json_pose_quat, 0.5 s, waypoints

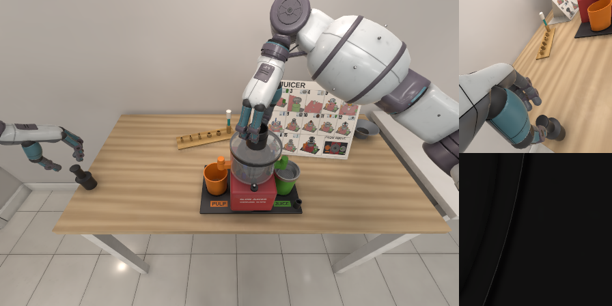R 603 -76 295, -1 1 -100, -80 61 1, 44, tips 21 27 153, 34 91 155, 9 91 154. L 609 525 154, -1 0 -100, -76 65 1, 40, tips 21 -28 153, 34 -89 155, 9 -89 154. Base. Head 0 48. Camera 203 0 641, 67 0 -74, 0 -100 0
{"right": {"position": [0.603, -0.076, 0.295], "rotation": [0.001, 0.444, -0.896, -0.005], "gripper": 0.044, "thumb": [0.021, 0.027, 0.153], "index": [0.034, 0.091, 0.155], "middle": [0.009, 0.091, 0.154]}, "left": {"position": [0.609, 0.525, 0.154], "rotation": [0.005, 0.420, -0.907, -0.001], "gripper": 0.040, "thumb": [0.021, -0.028, 0.153], "index": [0.034, -0.089, 0.155], "middle": [0.009, -0.089, 0.154]}, "base": [0.000, 0.000, 0.000], "head": [-0.001, 0.837]}

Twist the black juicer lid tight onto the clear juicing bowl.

{"right": {"position": [0.603, -0.076, 0.281], "rotation": [0.001, 0.462, -0.887, -0.005], "gripper": 0.029, "thumb": [0.024, 0.057, 0.145], "index": [0.032, 0.073, 0.150], "middle": [0.009, 0.076, 0.150]}, "left": {"position": [0.610, 0.524, 0.154], "gripper": 0.041}, "base": [-0.001, 0.000, 0.000], "head": [0.004, 0.821]}
